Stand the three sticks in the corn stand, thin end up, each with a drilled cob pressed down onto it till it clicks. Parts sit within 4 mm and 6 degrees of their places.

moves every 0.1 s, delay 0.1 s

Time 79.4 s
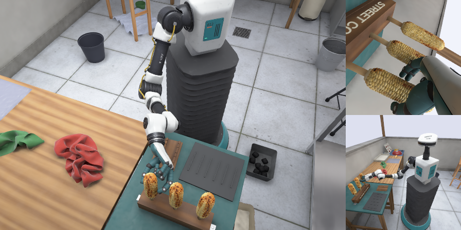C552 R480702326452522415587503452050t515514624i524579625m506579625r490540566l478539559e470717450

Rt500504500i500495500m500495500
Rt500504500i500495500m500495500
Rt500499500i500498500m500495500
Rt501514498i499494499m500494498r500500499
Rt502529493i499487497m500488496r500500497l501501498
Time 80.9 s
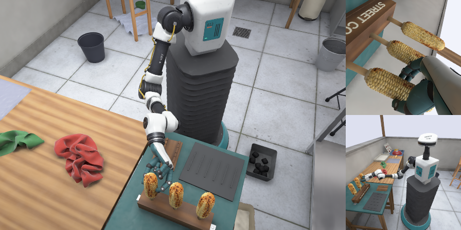C552 R480702326452522415587503452040t515518624i524574625m506574625r490541557l478541552e470717450

hold
R501494501r500501499l500500499
R501491501
R500491501
Ri498479495r499501499
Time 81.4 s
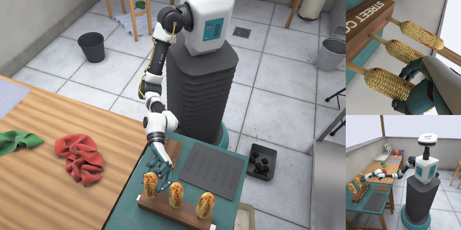C552 R479700325452522415587503452041t515518624i524574625m506574625r490542556l478541551e470716449

R501496502
hold
hold
R498499502
R495501502499500500500
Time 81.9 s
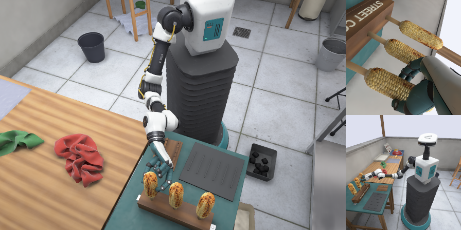C552 R479700326452522415587503452040t516518624i524574625m506574625r490543556l478541551e469716450

R495503502
R498503502t501531491i498484496m500485495
R501501501t500511498i499494499m500495499
Rt499499500i500501500m500501500
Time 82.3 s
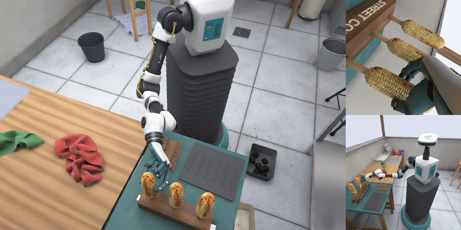C552 R478701326452521415587503452041t517518624i524574625m506574625r490543556l478541551e468716451

R501499501t499497500i500503500m500503500
Ri500503500m500503500
Rt500499500m500502500
Rt500499500
